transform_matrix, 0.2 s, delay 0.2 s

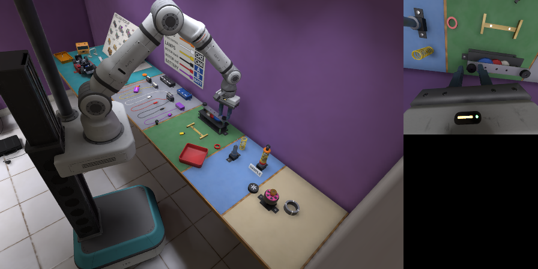R 622 -28 114, -1 0 -100, -50 87 0, 34. Base. Camera 108 -852 853, 32 66 -67, 92 -38 7
matrix: -0.866 -0.500 -0.006 0.622 -0.500 0.866 -0.001 -0.028 0.006 0.002 -1.000 0.114; gripper: 0.034
base: 0.000 0.000 0.000

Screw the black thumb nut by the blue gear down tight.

matrix: -0.267 -0.964 -0.003 0.624 -0.964 0.267 -0.004 -0.026 0.004 0.002 -1.000 0.114
